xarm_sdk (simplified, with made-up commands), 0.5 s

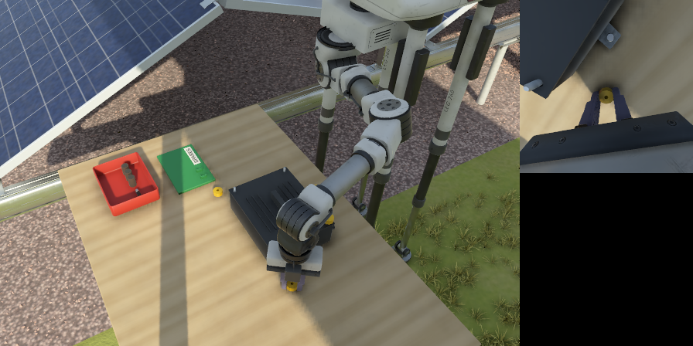R 692 460 18, 0 0 -100, -78 63 0, 23. Base. Camera 1036 902 914, -36 -61 -70, -86 51 0
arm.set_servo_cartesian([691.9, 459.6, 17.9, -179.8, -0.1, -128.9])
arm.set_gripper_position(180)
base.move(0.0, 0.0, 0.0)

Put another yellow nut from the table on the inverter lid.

arm.set_servo_cartesian([691.5, 459.2, 58.4, -179.8, -0.1, -114.7])
arm.set_gripper_position(115)
base.move(-0.2, 0.1, 0.0)
